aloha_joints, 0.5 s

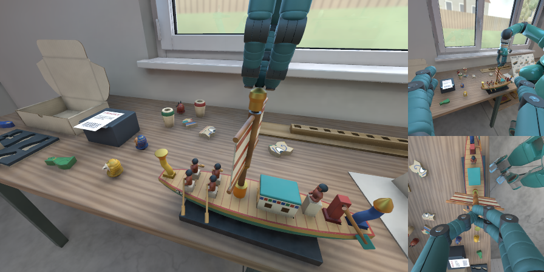R joints 111 70 -88 129 106 -76 -62, 336 -149 256, 0 3 -100, -79 62 2, 0, tips 0 -5 144, 12 2 146, -12 2 146. L joints 7 44 63 123 -52 90 -116, 278 354 433, 50 -86 -11, -86 -51 -1, 126, tips 0 75 145, 12 -74 147, -12 -74 147. Torso joints 478. Base. Head -20 33. Camera 192 -30 292, 79 -29 -55, -34 -94 0
[0.130, 0.775, 1.100, 2.151, -0.899, 1.576, -2.023, 1.00, 0.000, 0.075, 0.145, 0.012, -0.074, 0.147, -0.012, -0.074, 0.147, 1.935, 1.219, -1.539, 2.259, 1.856, -1.320, -1.086, 0.00, 0.000, -0.005, 0.144, 0.012, 0.002, 0.146, -0.012, 0.002, 0.146, 0.478, 0.000, 0.000, 0.000, -0.348, 0.577]

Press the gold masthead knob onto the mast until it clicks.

[0.129, 0.774, 1.098, 2.150, -0.901, 1.577, -2.024, 1.00, 0.000, 0.075, 0.145, 0.012, -0.074, 0.147, -0.012, -0.074, 0.147, 1.933, 1.219, -1.540, 2.257, 1.856, -1.319, -1.088, 0.14, 0.000, -0.019, 0.145, 0.012, 0.018, 0.146, -0.012, 0.018, 0.147, 0.478, 0.000, 0.000, 0.000, -0.348, 0.576]
